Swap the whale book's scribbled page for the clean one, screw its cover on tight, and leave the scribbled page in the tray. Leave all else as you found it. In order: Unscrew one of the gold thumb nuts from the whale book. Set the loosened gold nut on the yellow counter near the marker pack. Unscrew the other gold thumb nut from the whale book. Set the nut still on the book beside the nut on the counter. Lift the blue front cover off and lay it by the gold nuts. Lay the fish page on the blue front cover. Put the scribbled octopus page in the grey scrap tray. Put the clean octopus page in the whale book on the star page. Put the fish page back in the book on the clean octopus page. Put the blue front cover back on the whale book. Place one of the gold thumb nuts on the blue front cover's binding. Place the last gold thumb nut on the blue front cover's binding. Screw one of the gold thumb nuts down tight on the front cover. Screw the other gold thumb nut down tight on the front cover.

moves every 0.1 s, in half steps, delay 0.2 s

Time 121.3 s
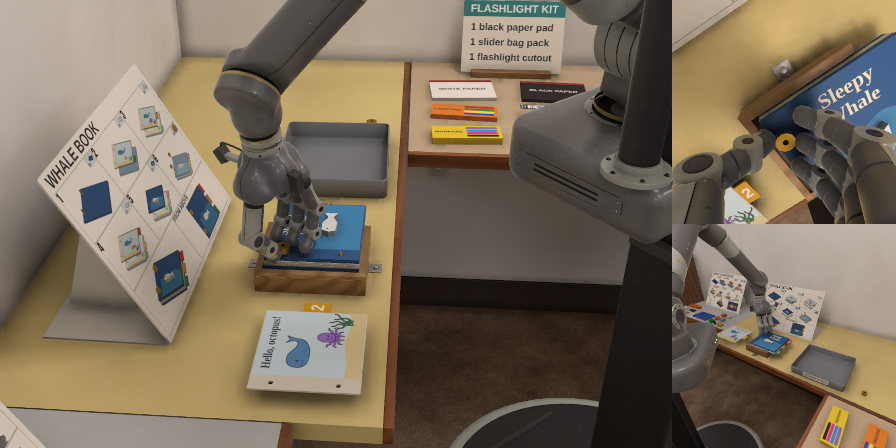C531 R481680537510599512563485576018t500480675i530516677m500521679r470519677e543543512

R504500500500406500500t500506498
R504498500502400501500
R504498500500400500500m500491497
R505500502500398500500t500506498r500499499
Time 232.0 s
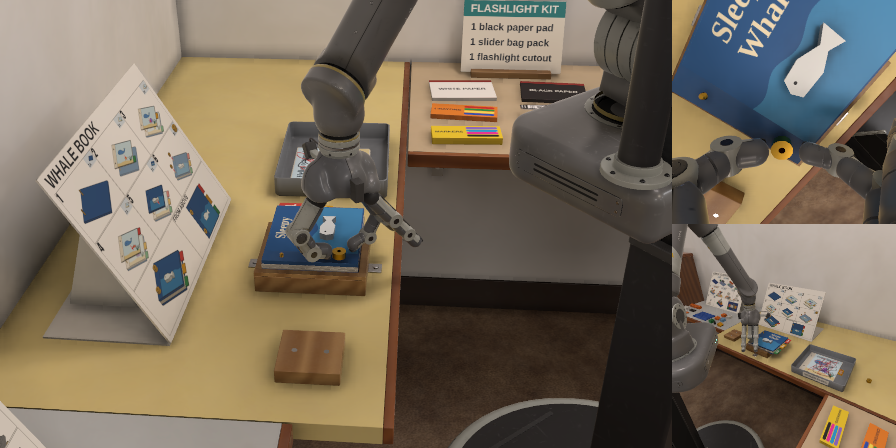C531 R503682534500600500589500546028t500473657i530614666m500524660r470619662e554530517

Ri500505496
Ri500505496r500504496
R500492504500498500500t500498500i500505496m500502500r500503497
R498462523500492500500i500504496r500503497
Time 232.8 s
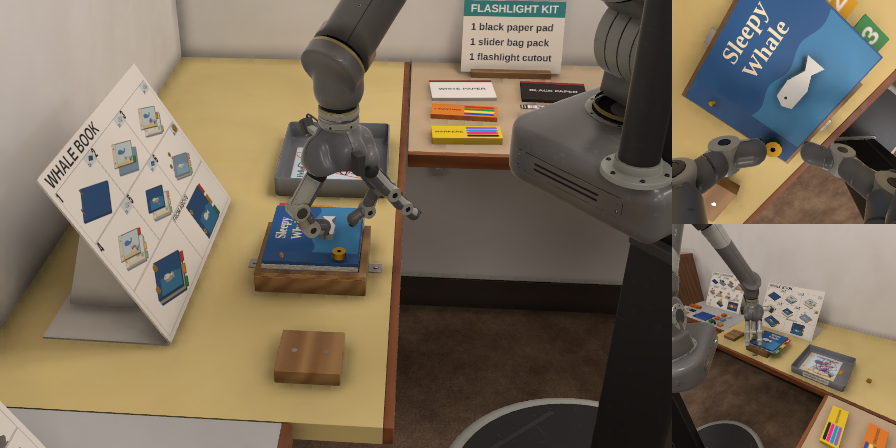C531 R503673542499600500585501552031t500471658i530624658m500526660r470618663e558526521

R496500623500484500500
R499500622500484500500r500503497
R498500624500484500500r500503497
R494500622500486500500r500503497
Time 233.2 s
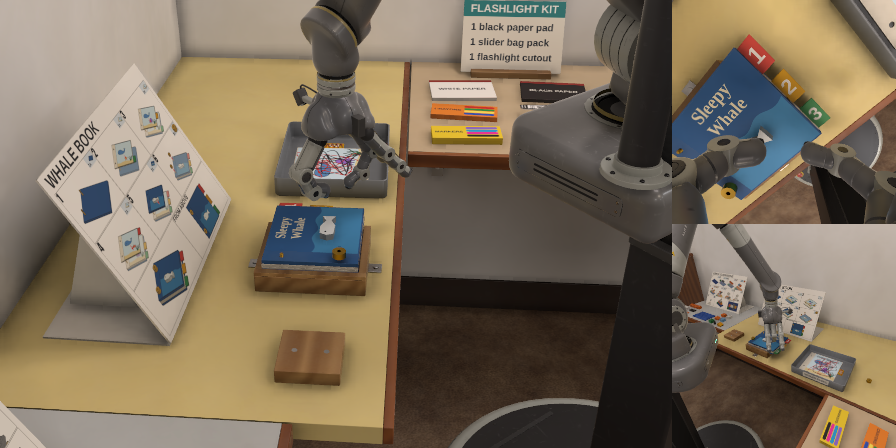C531 R502673569500600500578500563031t500471657i530624657m500526660r470623659e554525535

R496500623502486501500r500503497
R498500624502484501500r500505496
R497500621500484500500r500503497
R496500623502486501500r500505496
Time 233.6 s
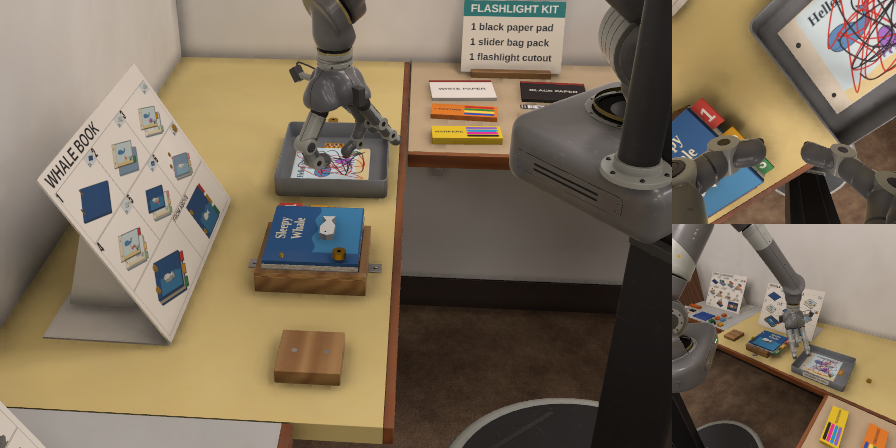C531 R501673600500600500568500573032t500471658i530624657m500526660r470621661e548530555

R496500623502486501500
R497498621500484500500
R497500621500484500500r500501499
R496500623501486503500
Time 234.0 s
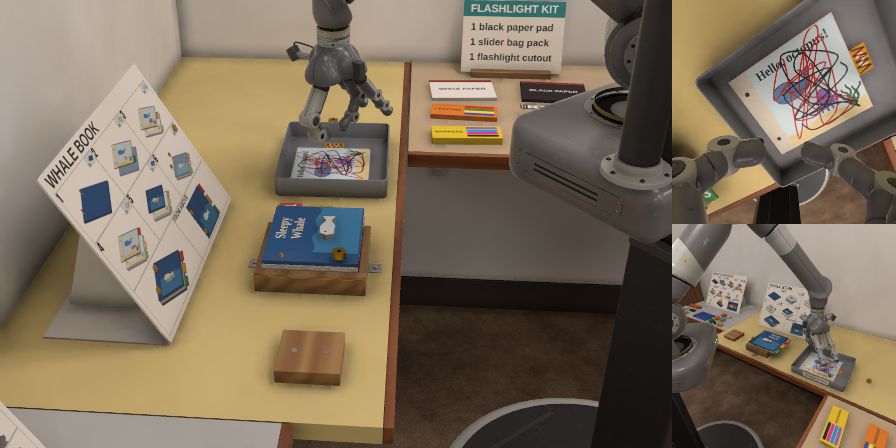C531 R500673624500600500560500580032t500471658i530624657m500526660r470624658e546535567

R496500623501486503500
R496498623502484501500
R496500623502484501500
R495504620502484501500
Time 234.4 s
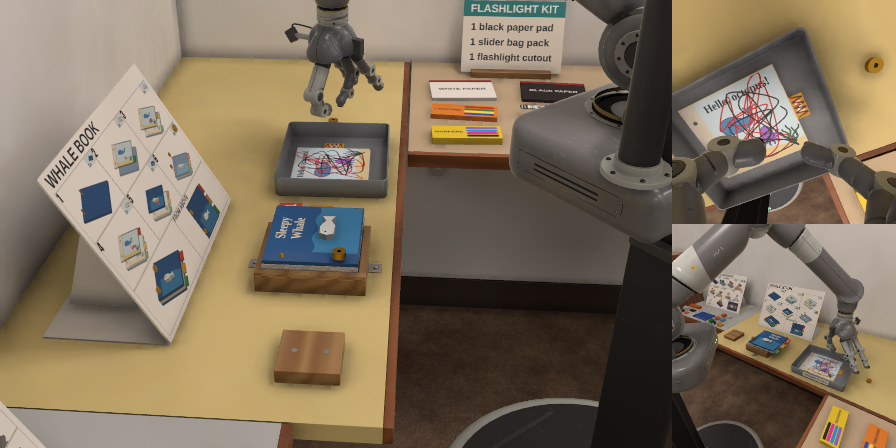C531 R499673652500600499550500587032t500471658i530624657m500526660r470625657e544544584

R497514617502486501500
R496546599501492503500
R497572575
R498554539
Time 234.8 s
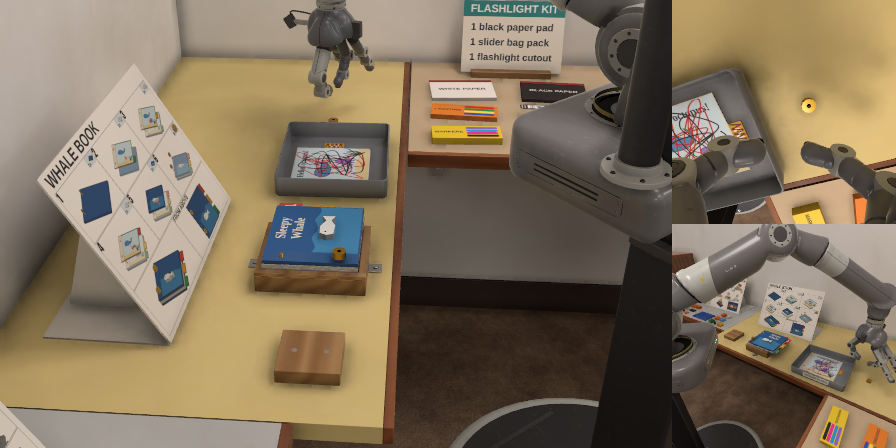C531 R498675678501600500540500592032t500471658i530624657m500526660r470625657e545560601

R498518510
hold
hold
hold
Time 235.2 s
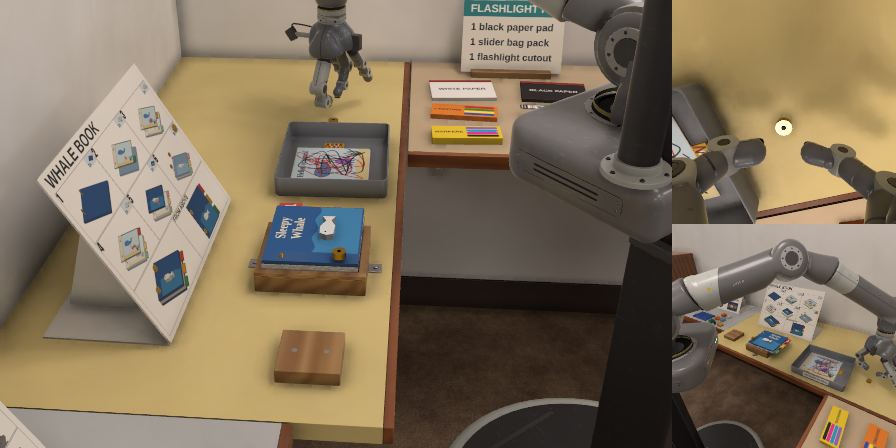C531 R498684686500600500539500592032t500471658i530624657m500526660r470625657e545574610

hold
hold
R498498499
hold
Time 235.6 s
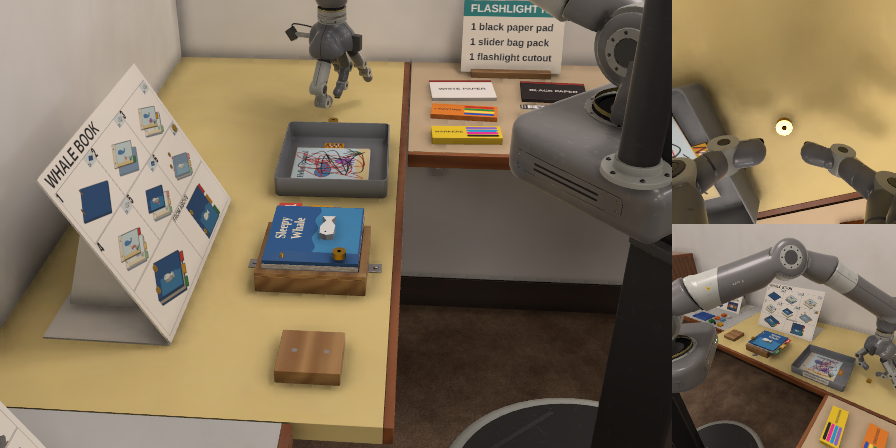C531 R497684686500600500539500592032t500471658i530624657m500526660r470625657e545573610

hold
hold
R502522501
R502544501
R502550501
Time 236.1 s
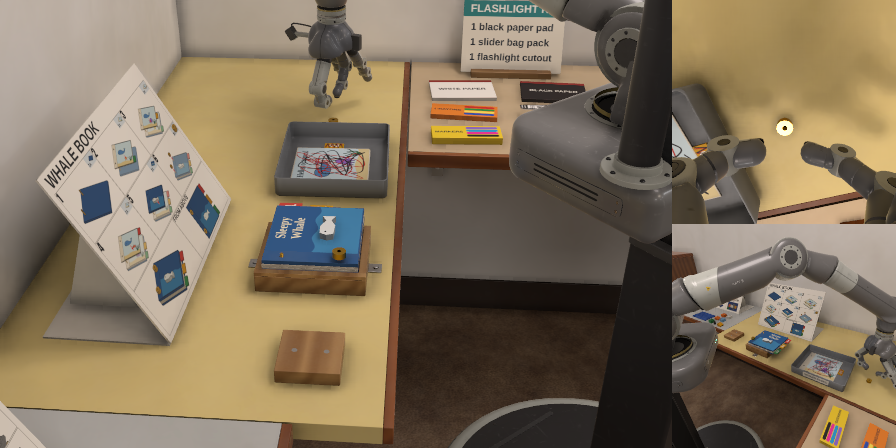C531 R497684686500600500539500592032t500471658i530624657m500526660r470625657e545573610

R502538501
R502528501
R500520500
R500512500
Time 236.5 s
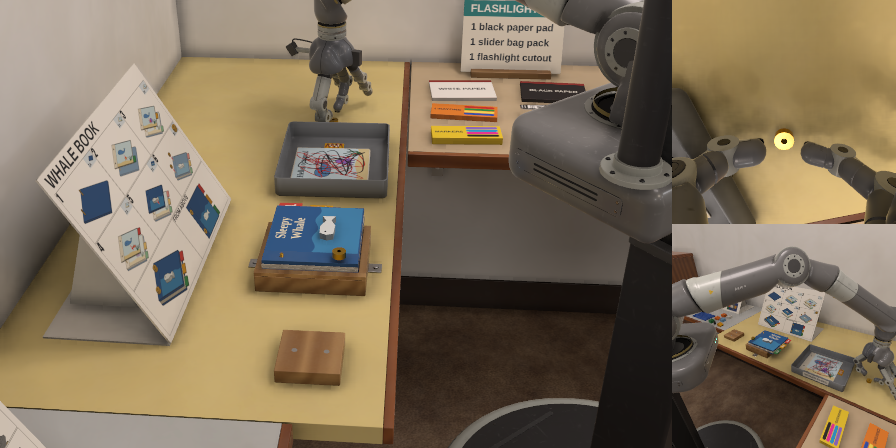C531 R498694686500600500540500592032t500471658i530624657m500526660r470625657e544579611

hold
hold
Rt500504500m500496500
Rt500508500m500493500
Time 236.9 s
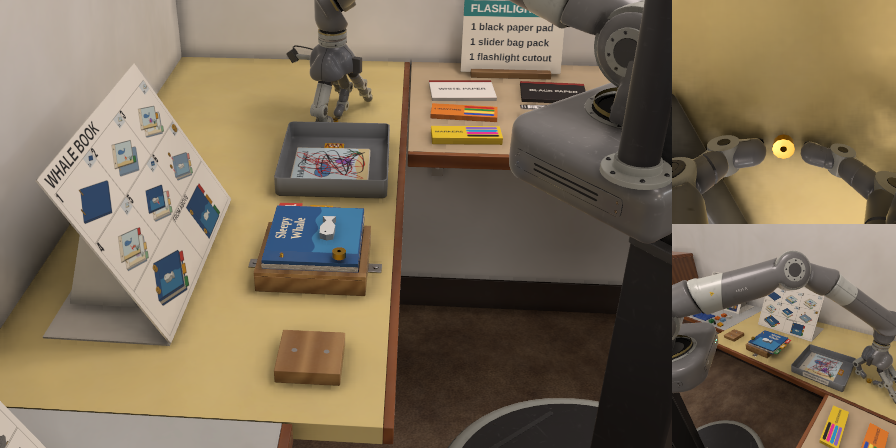C531 R498697686500600500539500592032t500471658i530624657m500526660r470625657e544581612

Rt500502500i500498502m500497499r500498502
Rt500501500i500501500m500498500r500500499
Rt500502500m500496500
Rm500496501r500501499
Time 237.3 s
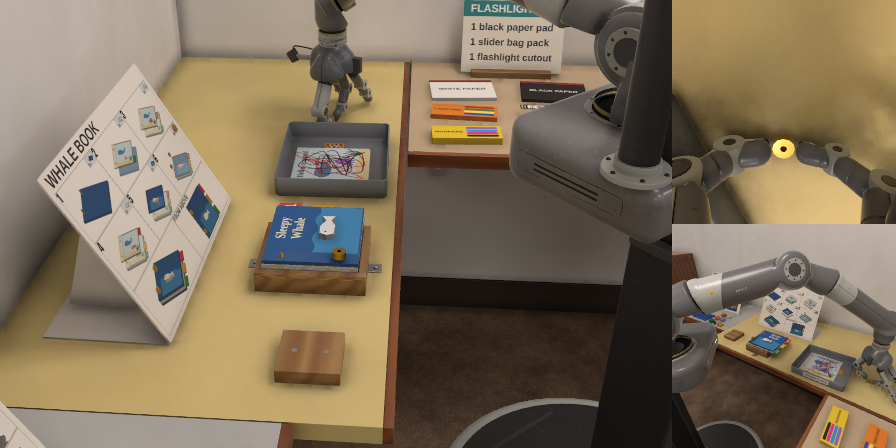C531 R498696686500600500539500592023t500475658i530624657m500522659r470624658e544581612

Rt500504500m500496500
Rt500504500m500497500
Rt500501500m500499500
Rt500500499i500499500m500497499r500501499
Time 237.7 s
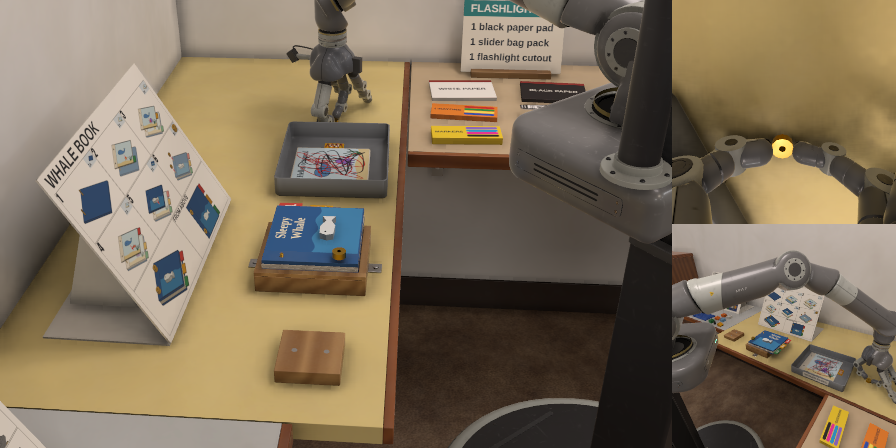C531 R498696686500600500539500592016t500478658i530624658m500518660r470623659e544581612

Rt500501498i500497503m500495497r500498502
Ri500495504r500495504
Rt500503499i500496504m500495498r500494504
Ri500496503r500495504
Ri500495504
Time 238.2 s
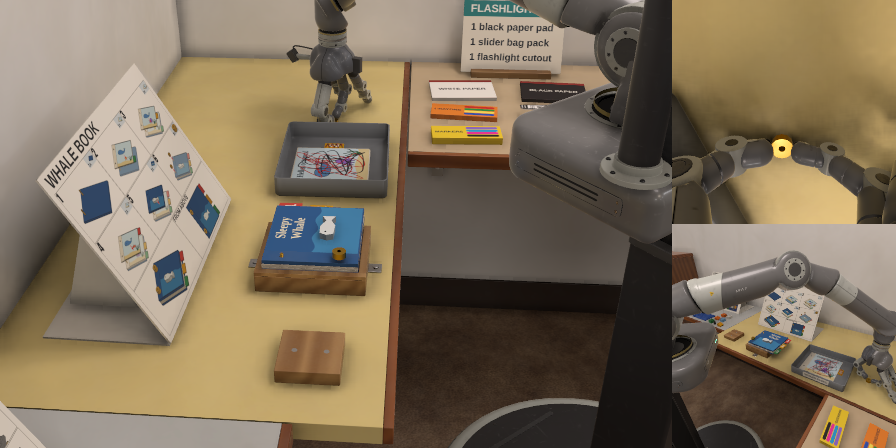C531 R498696686500600500540500592015t500478657i530619662m500516659r470618663e544581612

R498500499i500497502r500501499
R498492499t500503499r500501499
R500482500i500501499
R502464501t500504498m500495498r500502499
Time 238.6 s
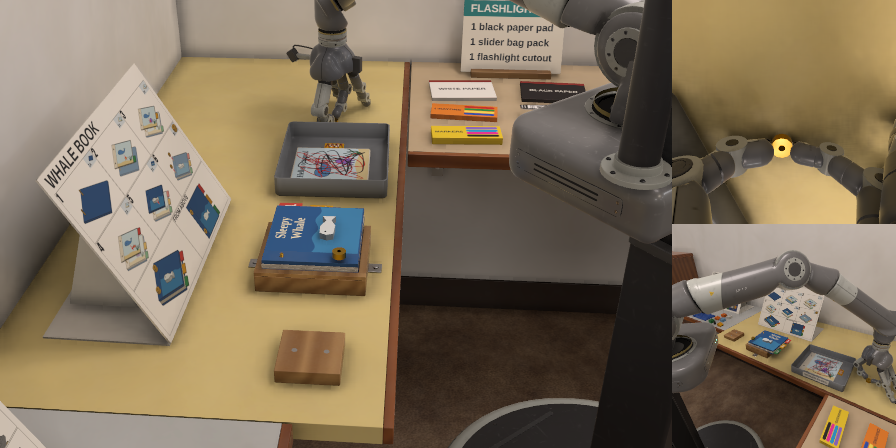C531 R498696686500600500540500592014t500478658i530613667m500516659r470613666e544580612

R501446498500494500500i500501499m500494498r500501499
R500416491500468500500t500505498i500500499m500493497r500499500
R497400477500440500500i500499500r500497502
R493426438499428497500r500493504
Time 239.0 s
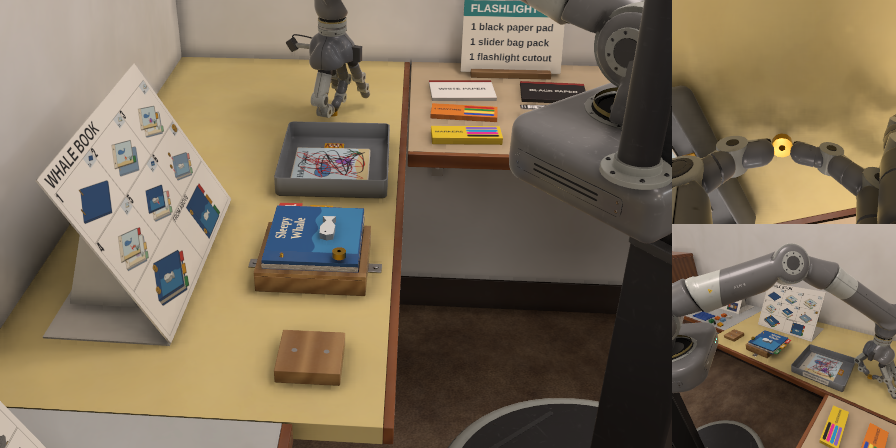C531 R497689686499600500538500593014t500479658i530610669m500516660r470612667e545575610

R486468398499426497500i500503498r500492505
R481492380498426499500
R483498376498426499500r500494503
R486502378501426498500
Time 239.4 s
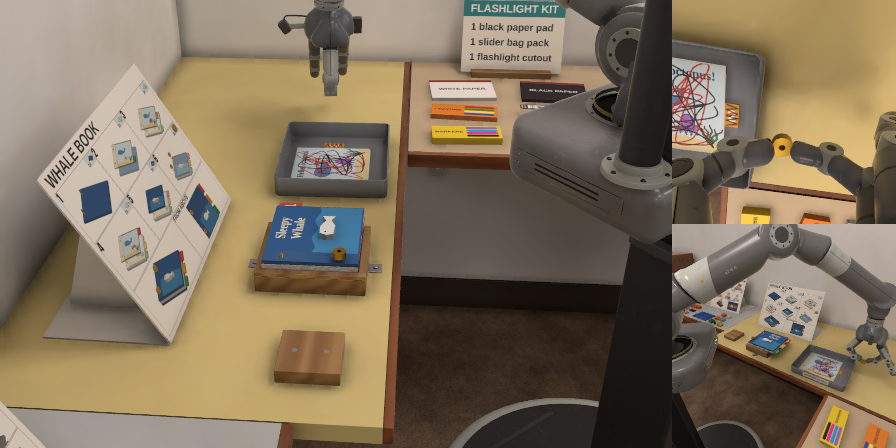C531 R495673669499600500480500598014t500479658i530604673m500516660r470605672e548553600

R484502379501426498500
R482500378498426499500i500503498r500496501
R485502380498428499500
R485502380498428499500r500496502
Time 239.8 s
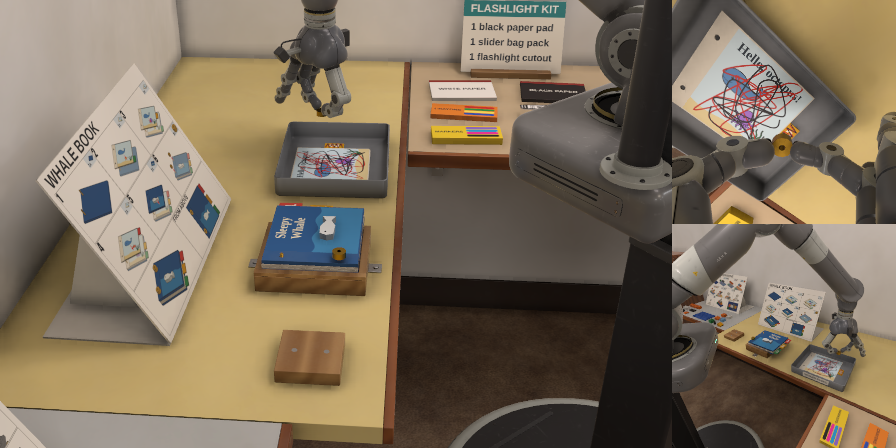C531 R492674645499600501435499576014t500479658i530605672m500516660r470600674e550543592

R484500379499426497500
R484500379499426497500
R484502379498428499500
R484502379498428499500
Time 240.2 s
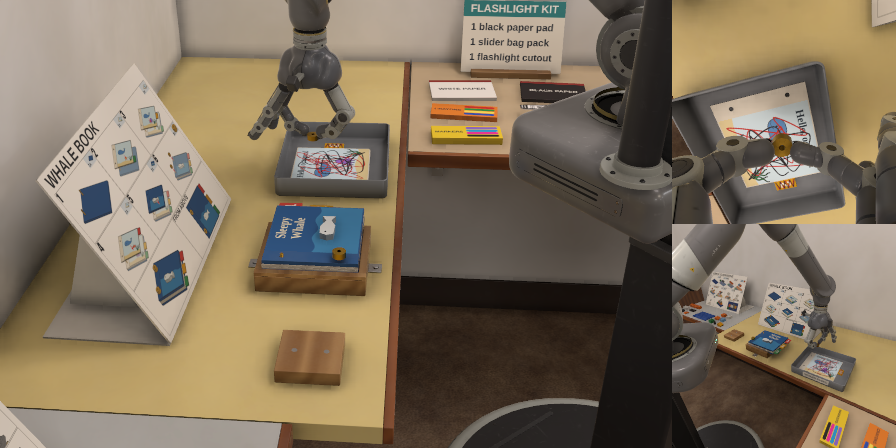C531 R489674618500600501404499527014t500479658i530605672m500516660r470596676e552536583

R485500382500428500500
R484502379500426500500
R484502379498428499500
R485500380498428499500
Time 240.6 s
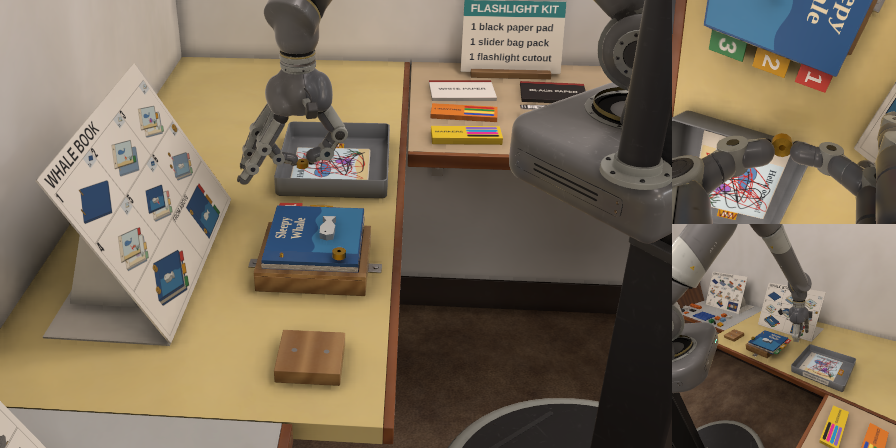C531 R485674591500600501404500470014t500479658i530605672m500516660r470595676e551533576

R485500382498428499500
R485502386500428500500
R486502393500428500500e482508466
R487502405498426499500e482510472
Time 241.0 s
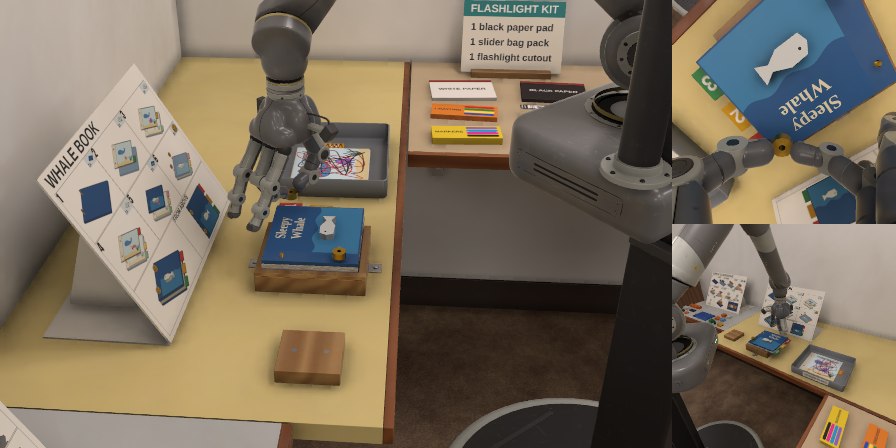C531 R482675563500600500436500423014t500479658i530605672m500516660r470595676e548533569

R488500418497432501500e483510484
R491500432499460502500e486508483
R493500447500488500500
R496500470
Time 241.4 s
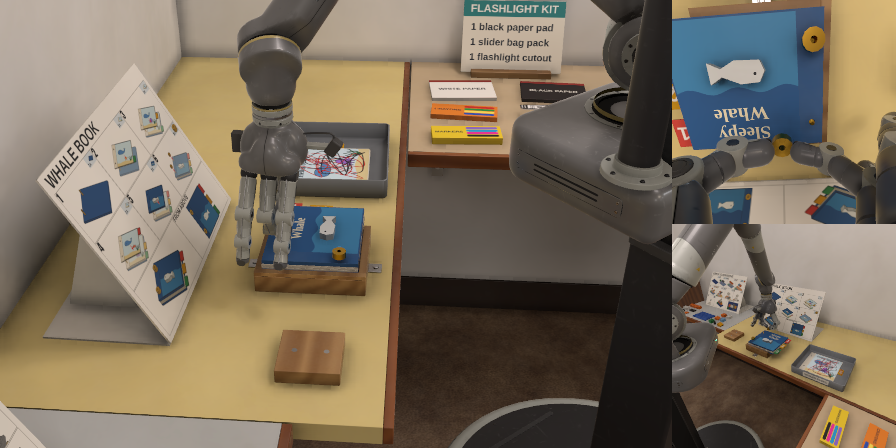C531 R479675542500600500487500401014t500479658i530605672m500516660r470595676e544535563

hold
hold
hold
hold
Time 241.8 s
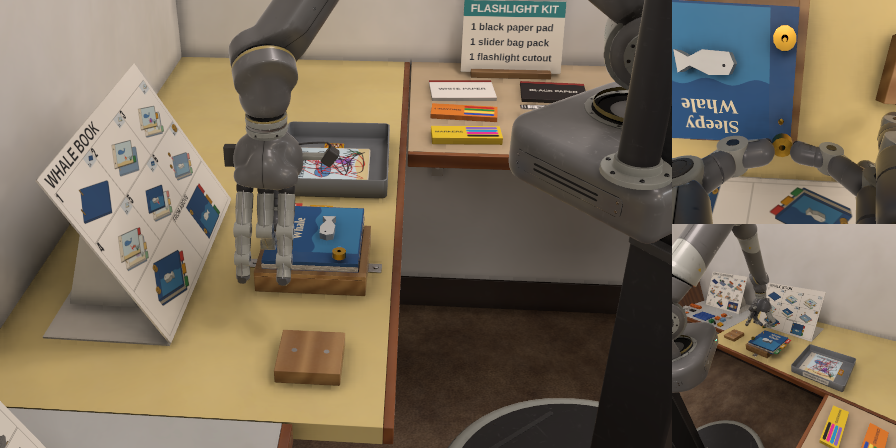C531 R478675534500600500493500400014t500479658i530605672m500516660r470595676e543536560

R512514499
R519526497
R512526499
R504520500
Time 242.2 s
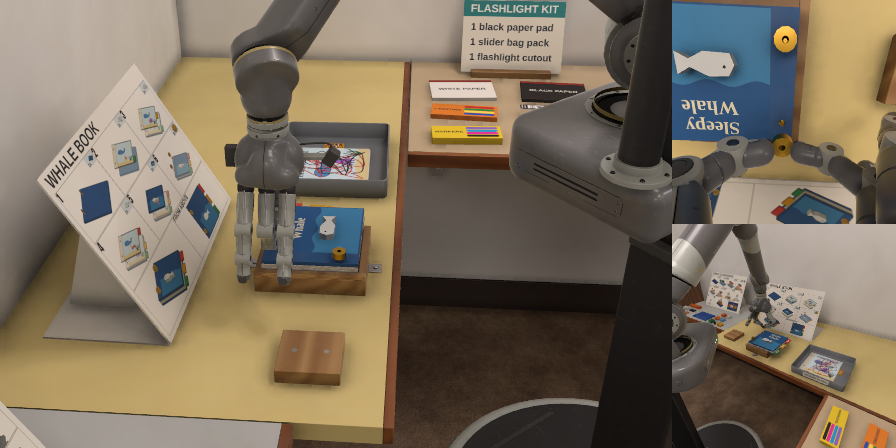C531 R480677534500600500492500400014t500479658i530605672m500516660r470595676e542536559

R504514500500498500500
R503508499
R499504497
hold
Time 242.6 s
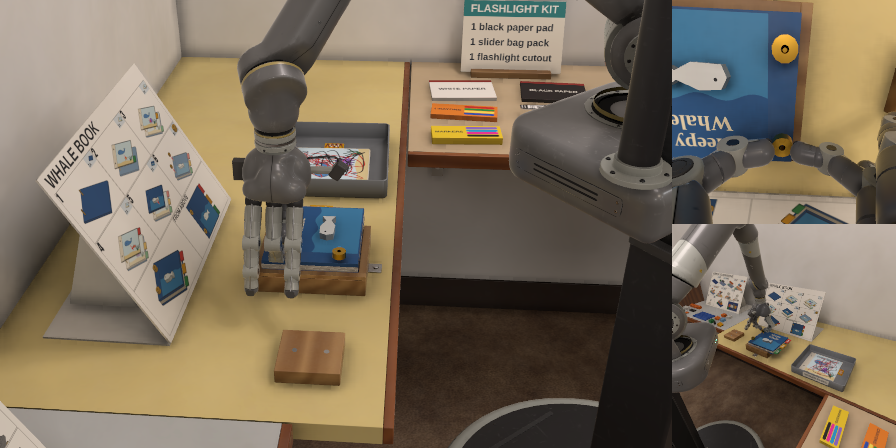C531 R481681534500600500493500400014t500478658i530605672m500516660r470595676e541538559

R496502498
R494504499
R496504500
R499504502
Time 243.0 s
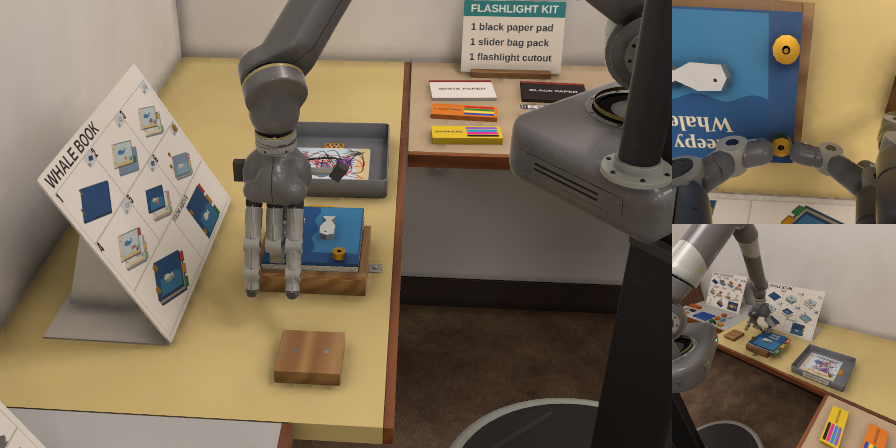C531 R481682534500600500493500400014t500478658i530605672m500515659r470595676e540538559

hold
R498504499t500504498i500502499m500495498
Rt500501499i500501500m500498499
Rt500499500m500501500
Rt500498500m500502500
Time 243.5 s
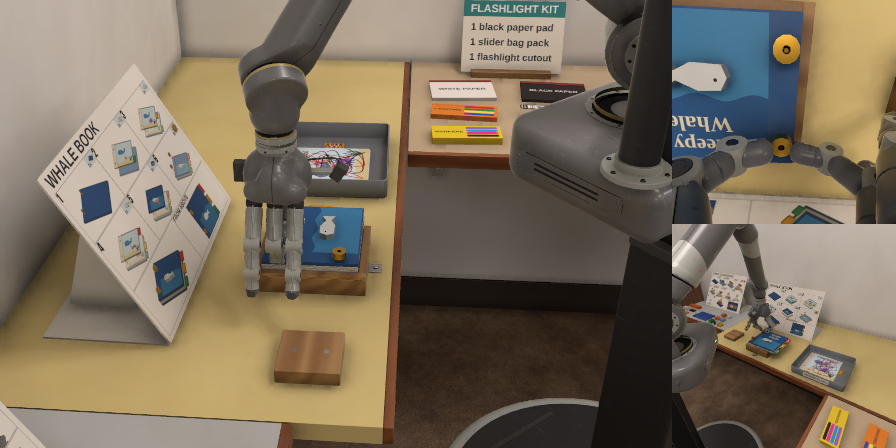C531 R481682534500600500493500400014t500478658i530606672m500516659r470595676e541538559

Rt500496500m500504500
Rt500495500m500505500
Rt500494500i500509494m500507500r500515492
Rt500498500i500515489m500505501r500520488
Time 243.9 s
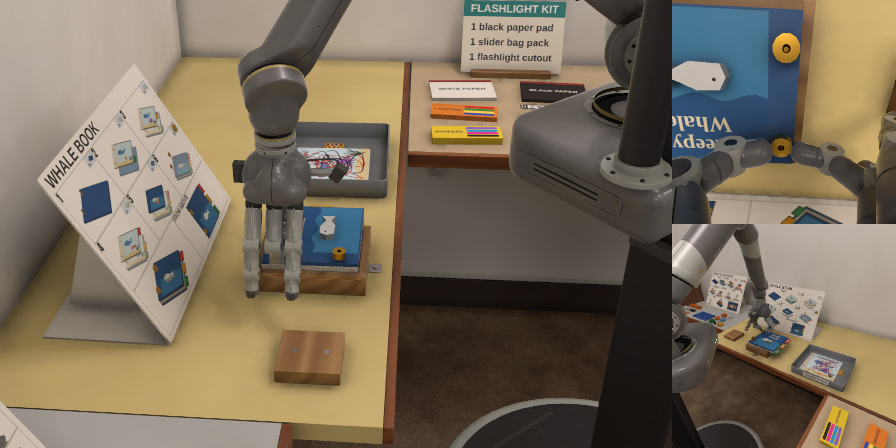C531 R481682534500600500493500400017t500476658i530605672m500517659r470595676e540538559

Ri500511492m500504501r500521487
Rt500501500r500516489
Ri500505496r500511491
hold
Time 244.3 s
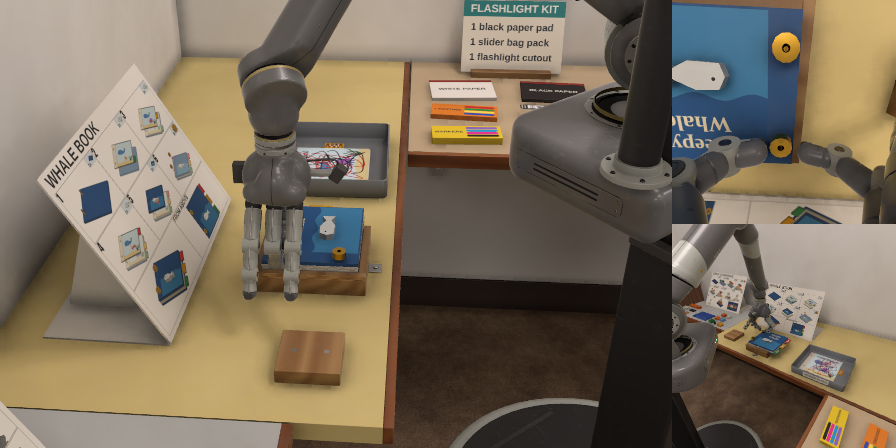C531 R481682534500600500493500400028t500472658i530615665m500524660r470615665e540538559

Ri500505496r500504497
Ri500505495
Ri500505495
hold
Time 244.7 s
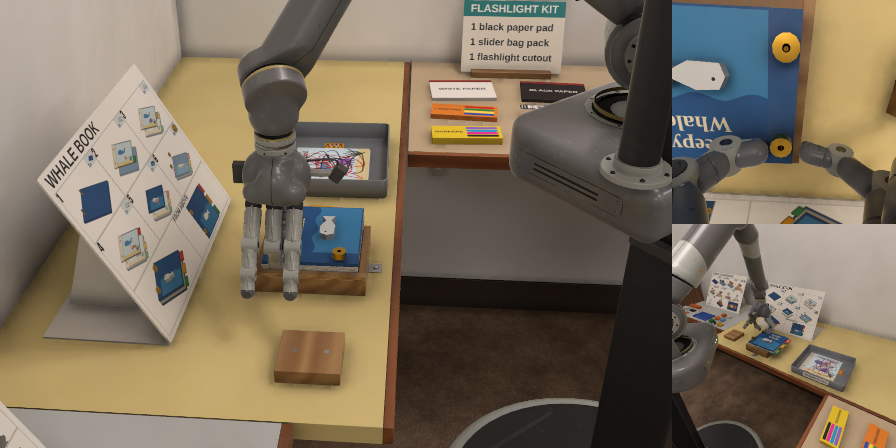C531 R481682534500600500493500400028t500473658i530620662m500524660r470623658e540538559

Ri500503497
hold
R502502501i500503497
Ri500503497
Ri500503497
hold
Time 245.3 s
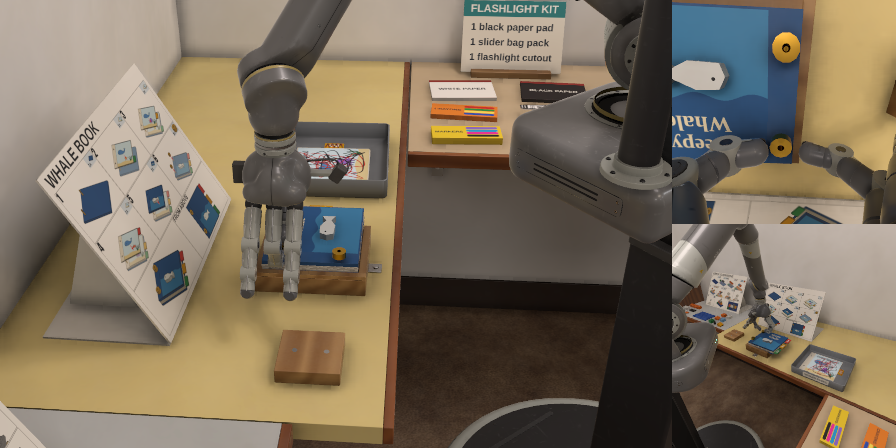C531 R481682534500600500493500400028t500473658i530618663m500524660r470624657e540538559

hold
R500462500
R500432500i500506495
R503448499
hold
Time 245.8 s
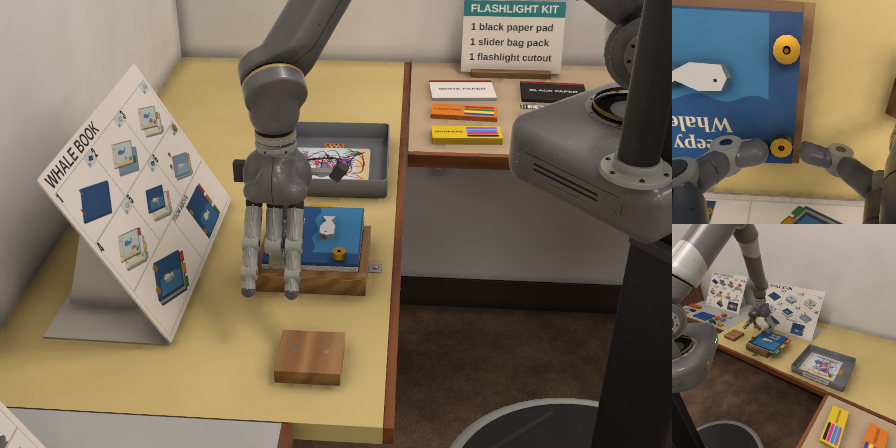C531 R481679534500600500493500400028t500473658i530615665m500524660r470624657e542537560

R498500499i500505496
Ri500505496
Ri500505496
Ri500504496
